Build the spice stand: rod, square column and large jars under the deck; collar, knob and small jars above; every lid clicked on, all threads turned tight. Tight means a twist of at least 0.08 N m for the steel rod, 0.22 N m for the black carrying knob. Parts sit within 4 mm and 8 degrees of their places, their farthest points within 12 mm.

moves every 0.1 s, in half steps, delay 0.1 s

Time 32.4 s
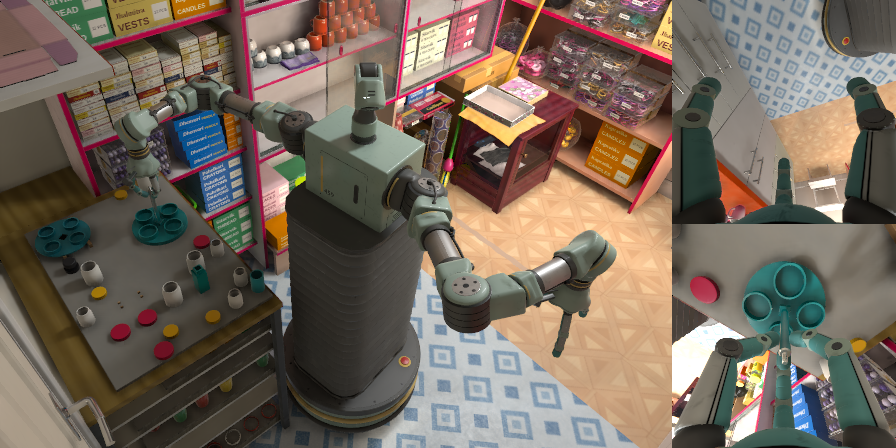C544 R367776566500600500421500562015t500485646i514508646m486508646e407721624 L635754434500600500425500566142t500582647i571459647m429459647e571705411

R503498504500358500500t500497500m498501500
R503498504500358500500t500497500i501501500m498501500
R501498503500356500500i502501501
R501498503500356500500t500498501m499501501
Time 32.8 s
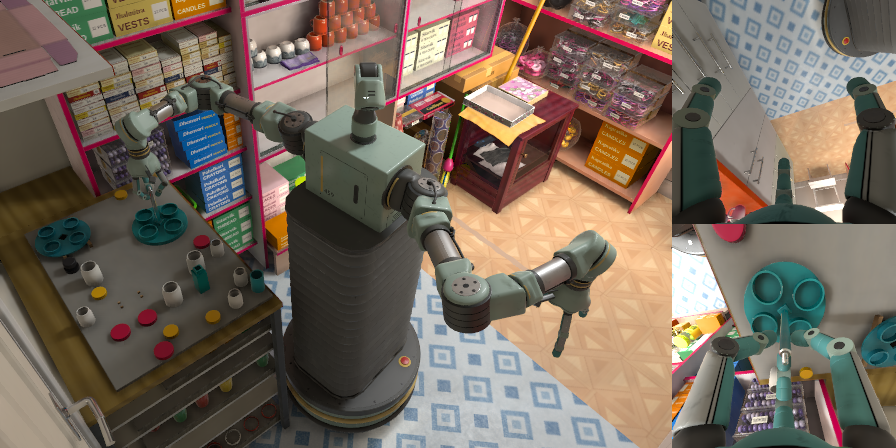C544 R367776567500600500401500489020t500482646i515509646m484509646e407721625 L635754434500600500425500566142t500582647i571459647m429459647e571705411

R501498503500356500500m499501501
R502498501500358500500
R502496501500358500500
R502496501500358500500
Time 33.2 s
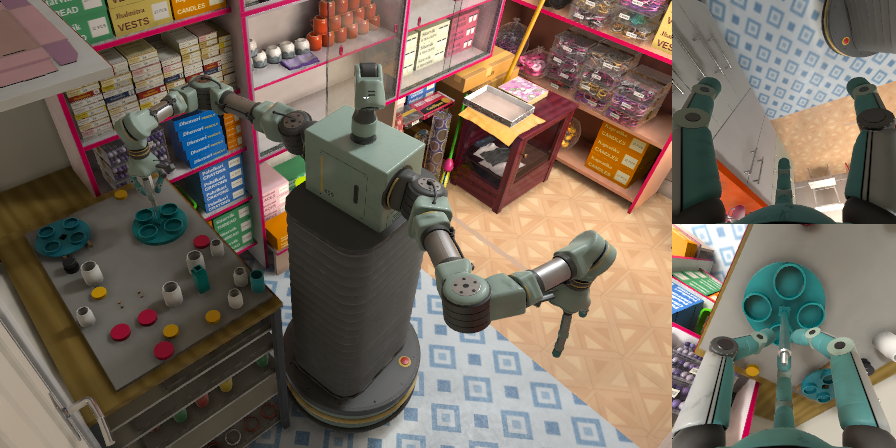C544 R367776567500600500438500421023t500480647i517510646m483510647e407722625 L635754434500600500425500566142t500582647i571459647m429459647e571705411

R499498502500358500500
R499498502500358500500
R499498502500358500500
R502498501500356500500
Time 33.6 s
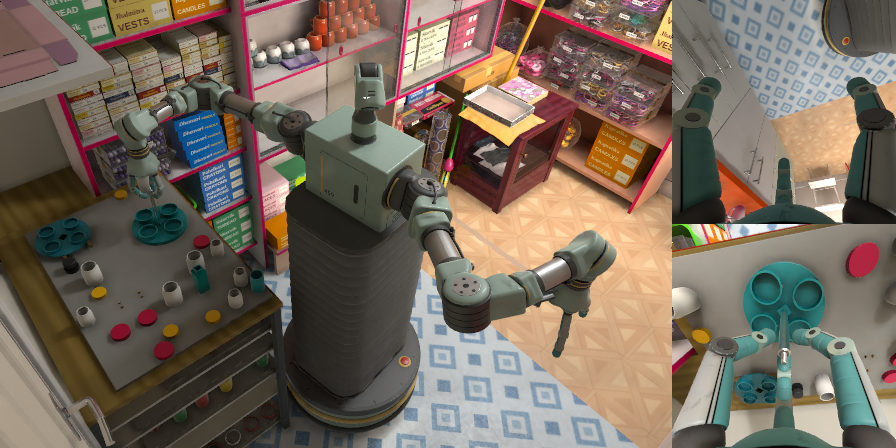C544 R367776567500600500511500401023t500480647i517510646m483510647e407722624 L635754434500600500425500566142t500582647i571459647m429459647e571705411

R502498501500356500500
R502498501500356500500
R502496501498358499500
R502498501498358499500
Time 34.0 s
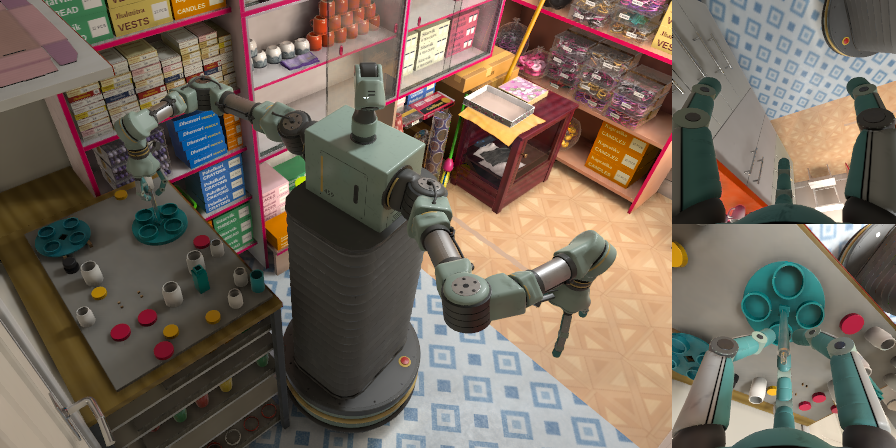C544 R367776567500600500579500438023t500480647i517510646m483510647e407722624 L635754434500600500425500566142t500582647i571459647m429459647e571705411

R502498501500358500500
R502498501499358502500
R502498501499356502500
R502498501500356500500
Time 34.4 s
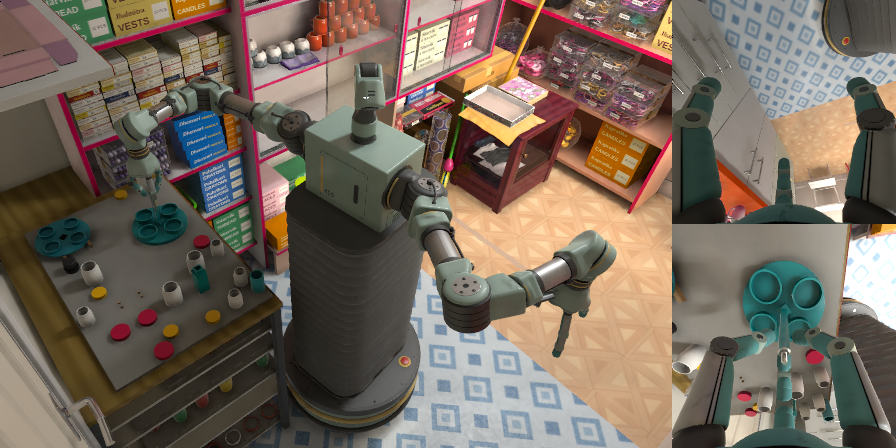C544 R367776567500600500599500512023t500480647i517510646m483510647e407722624 L635754434500600500425500566142t500582647i571459647m429459647e571705411

R502496501500356500500
R502496501500358500500
R502498501500362500500
R503498499498380499500
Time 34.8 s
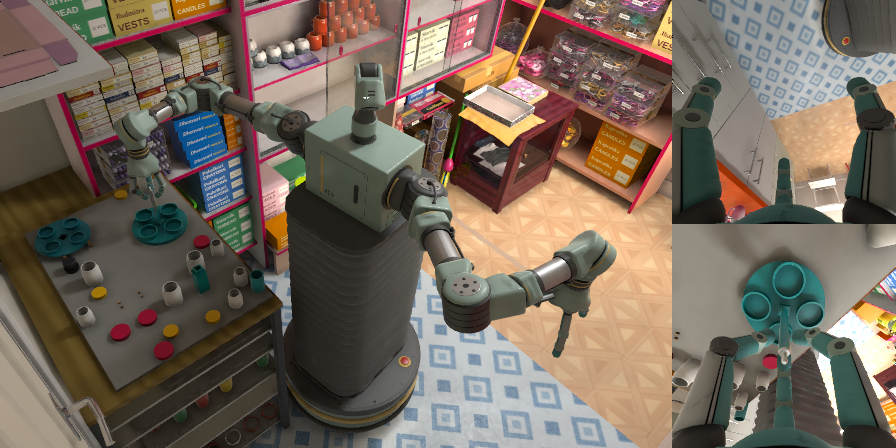C544 R367776566500600500562500579023t500480647i517510646m483510647e407722624 L635754434500600500425500566142t500582647i571459647m429459647e571705411

R502498501500404500500
R502498501500438500500
hold
hold
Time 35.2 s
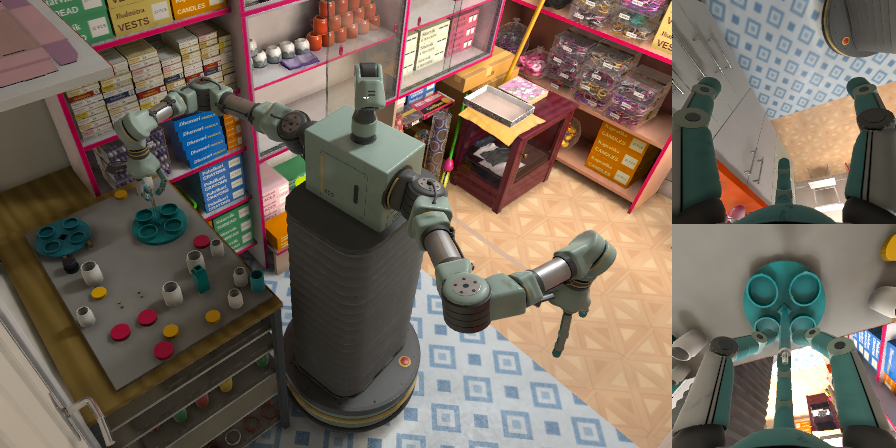C544 R367776566500600501515499599023t500480647i517510646m483510647e407723624 L635754434500600500425500566142t500582647i571459647m429459647e571705411

hold
hold
Rt500505500i497498500m504497500
Rt500506500i496497500
Rt500506500i496497500m505497500
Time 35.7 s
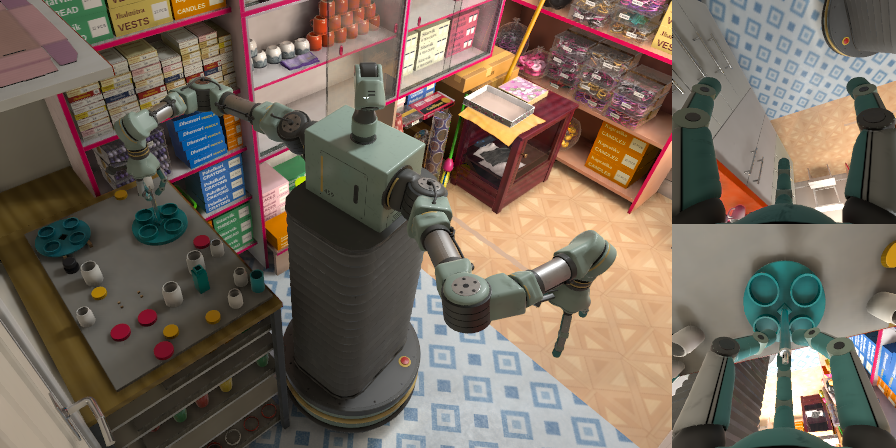C544 R367776566500600501512499599019t500483647i516509647m485509647e407723624 L635754434500600500425500566142t500582647i571459647m429459647e571705411

Rt500506500i496497500m505497500
Rt500502500i497499500m502499500
Rt500503498i495497497m505497497
Rt500508495i489494493m511494493
Rt500512493i485491490m515491490
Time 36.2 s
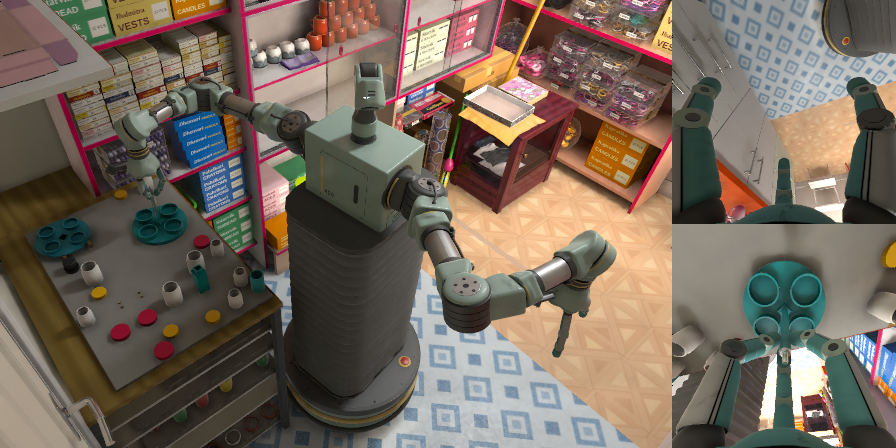C544 R367776566500600501512499599011t500487647i513507647m488507647e407723624 L635754434500600500425500566142t500582647i571459647m429459647e571705411

R502496501498508499500
R502496501500544500500i485492491m515492491
R502496501500586500500
R502496501500620500500t500511494m515492490
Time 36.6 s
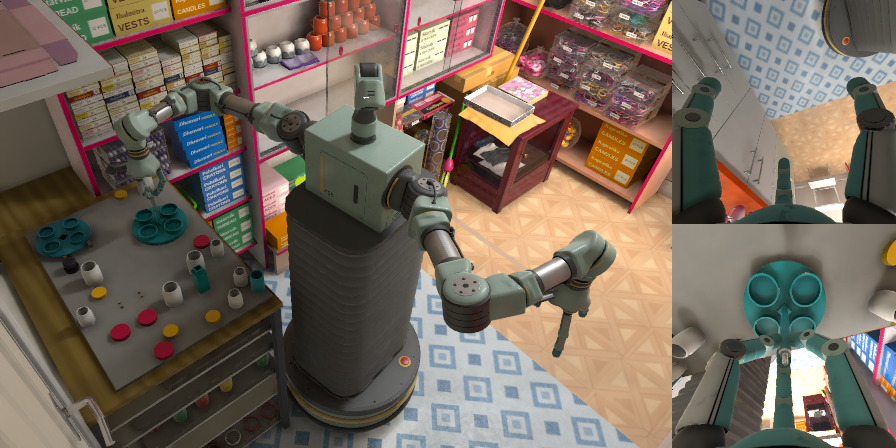C544 R367776566501600500517500598008t500489646i512506646m489506646e407723624 L635754434500600500425500566142t500582647i571459647m429459647e571705411

R502496501499636502500i484491490
R501496503499642502500m515491490
R503496504500642500500
R503496504500642500500
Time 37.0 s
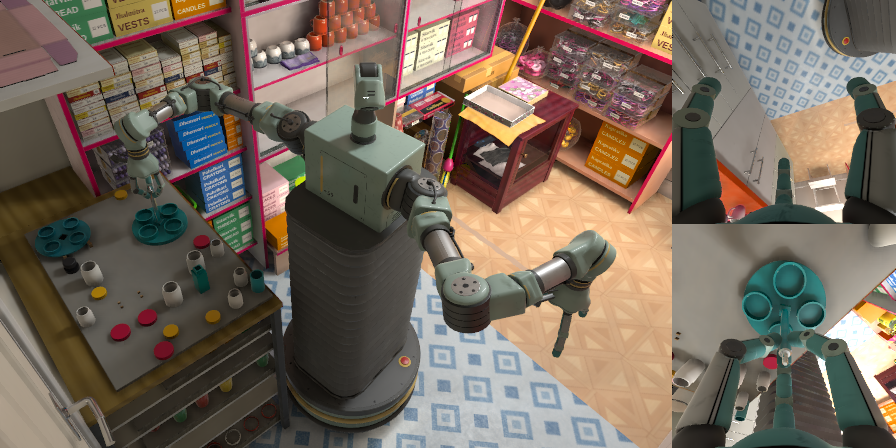C544 R367776566500600500576500565008t500489646i512506646m490506646e407722624 L635754434500600500425500566142t500582647i571459647m429459647e571705411

R503496504500642500500
R503496504500644500500
R504496502500644500500
R504496502500644500500
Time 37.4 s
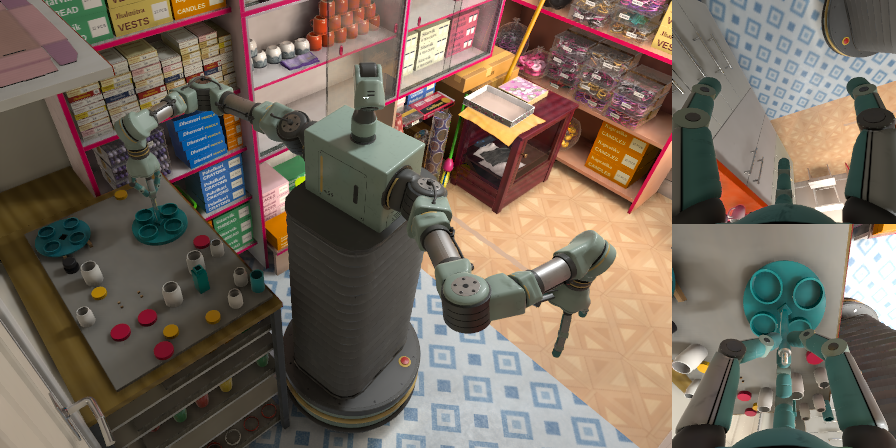C544 R367776567500600500598500482008t500488646i512506646m490506646e407722625 L635754434500600500425500566142t500582647i571459647m429459647e571705411

R504496502501642498500
R504496502501642498500
R504496502500642500500
R505496503500642500500
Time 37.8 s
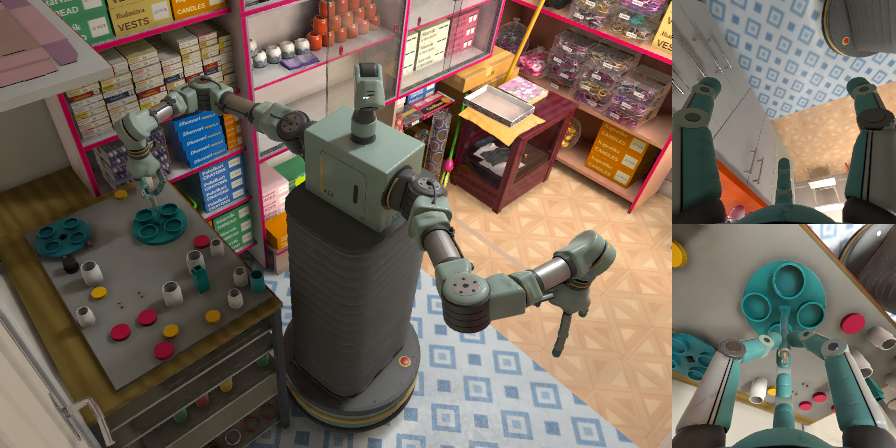C544 R367776567500600500565500424008t500488646i512506646m489506646e407722625 L635754434500600500425500566142t500582647i571459647m429459647e571705411

R506496501500642500500
R506496501500644500500
R504496500500644500500
R504496500500644500500
